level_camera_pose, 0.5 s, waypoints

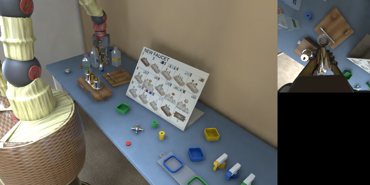R -209 660 1208, 1 100 0, 99 -1 -15, 18. Base. Camera 809, 0 59 81, 100 0 0
R448665552501600500599499485018 B500500500

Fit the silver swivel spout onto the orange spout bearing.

R427658533500600500575500434010
